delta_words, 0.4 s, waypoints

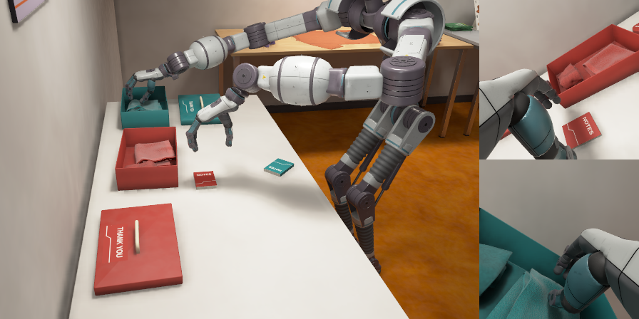R -463 720 1948, -42 91 -6, -90 -42 -15, 31, tips 22 31 153, 30 83 155, 6 83 155. L -80 641 1321, 0 100 0, 98 0 22, 93, tips 21 -1 153, 30 -114 155, 6 -115 155. Base. Camera 789, 1 47 88, 100 -2 0

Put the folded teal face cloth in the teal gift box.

R right 4 up 22 away 1 tipright 1 open 4t499499500i500504500m500504500 L right 0 open 1t500500500i500500500m500500500 B500500500
